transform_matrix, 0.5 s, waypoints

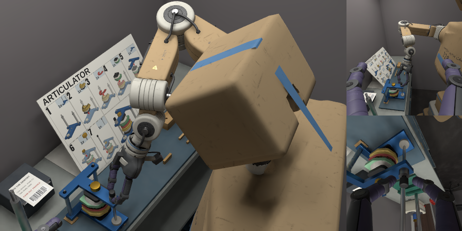R 363 -116 161, 33 30 -90, -64 77 2, 27, tips 0 -22 146, 0 22 147. L 359 183 503, -12 -99 -7, -99 12 -2, 126, tips 0 75 146, 0 -74 147. Base. Camera -2 473 1065, 24 -69 -68, -94 -33 1
right matrix: -0.692 -0.642 0.331 0.363 -0.570 0.767 0.296 -0.116 -0.444 0.016 -0.896 0.161; gripper: 0.027; thumb: 0.000 -0.022 0.146; index: 0.000 0.022 0.147
left matrix: -0.028 -0.993 -0.115 0.359 -0.065 0.117 -0.991 0.183 0.997 -0.021 -0.068 0.503; gripper: 0.126; thumb: 0.000 0.075 0.146; index: 0.000 -0.074 0.147
base: 0.000 0.000 0.000

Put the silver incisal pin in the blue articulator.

right matrix: -0.697 -0.642 0.319 0.354 -0.574 0.766 0.288 -0.147 -0.430 0.018 -0.903 0.210; gripper: 0.041; thumb: 0.000 -0.029 0.146; index: 0.000 0.029 0.147
left matrix: -0.029 -0.993 -0.115 0.359 -0.066 0.117 -0.991 0.184 0.997 -0.021 -0.069 0.503
